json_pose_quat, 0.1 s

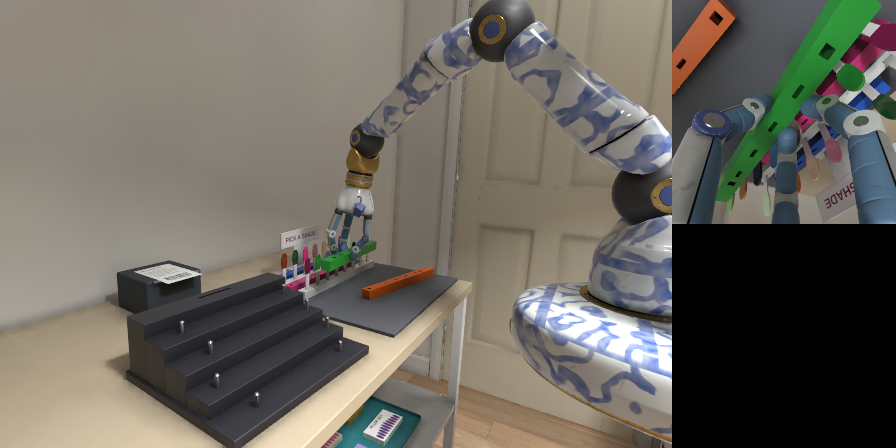R 605 -20 102, 17 3 -99, 98 12 17, 26, tips 0 -19 151, 18 14 149, -17 14 149. Base. Camera 131 750 325, 54 -82 -18, -83 -55 3
{"arm": {"position": [0.605, -0.020, 0.102], "rotation": [0.054, 0.662, 0.745, 0.066], "gripper": 0.026, "thumb": [0.000, -0.019, 0.151], "index": [0.018, 0.014, 0.149], "middle": [-0.017, 0.014, 0.149]}, "base": [0.000, 0.000, 0.000]}

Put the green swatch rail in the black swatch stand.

{"arm": {"position": [0.596, -0.006, 0.146], "rotation": [0.051, 0.611, 0.788, 0.057], "gripper": 0.011, "thumb": [0.000, -0.003, 0.144], "index": [0.014, 0.004, 0.147], "middle": [-0.013, 0.004, 0.146]}}
